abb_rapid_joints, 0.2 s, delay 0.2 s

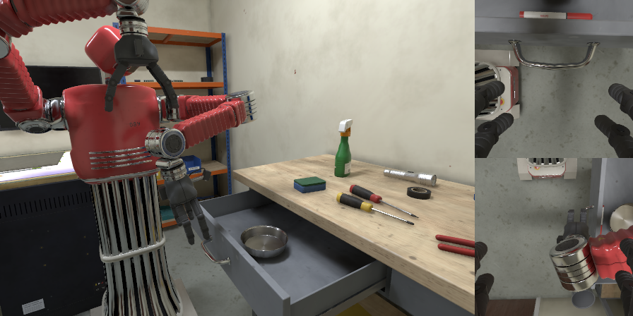R joints 130 6 -94 75 123 -98 -19, 469 46 1174, 0 0 -100, 0 100 0, 126, tips 18 -74 147, 18 74 147, -18 74 147, -18 -74 147. L joints 97 25 -103 95 -93 88 70, 517 125 851, 0 19 -98, 100 0 0, 103, tips 19 62 147, 18 -57 147, -18 -51 147, -18 52 147. Torso joints 382. Camera 1121 -41 1179, -86 45 -23, 47 88 -3
T_ROB_R: MoveAbsJ [129.6,5.9,-94.0,75.2,123.3,-98.2,-19.5], vmax, fine, tool0;
T_ROB_R: g_MoveTo 126.1;
T_ROB_R: Set_thumb [18.4,-73.8,146.7];
T_ROB_R: Set_index [18.4,73.6,146.7];
T_ROB_R: Set_middle [-18.4,73.6,146.7];
T_ROB_R: Set_ring [-18.4,-73.6,146.7];
T_ROB_L: MoveAbsJ [97.1,25.5,-103.1,95.0,-93.1,88.1,69.8], vmax, fine, tool0;
T_ROB_L: g_MoveTo 102.6;
T_ROB_L: Set_thumb [18.6,61.8,146.7];
T_ROB_L: Set_index [18.4,-56.8,146.7];
T_ROB_L: Set_middle [-18.4,-50.8,146.5];
T_ROB_L: Set_ring [-18.4,52.4,146.7];
Set_torso [381.8];

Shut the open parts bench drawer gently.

T_ROB_R: MoveAbsJ [129.6,5.8,-94.0,75.1,123.4,-98.3,-19.5], vmax, fine, tool0;
T_ROB_L: MoveAbsJ [89.4,17.0,-108.6,86.2,-99.9,85.8,72.3], vmax, fine, tool0;
T_ROB_L: g_MoveTo 70.5;
T_ROB_L: Set_thumb [18.6,46.2,146.7];
T_ROB_L: Set_index [18.4,-37.8,146.6];
T_ROB_L: Set_middle [-18.4,-32.2,146.5];
T_ROB_L: Set_ring [-18.4,33.9,146.7];
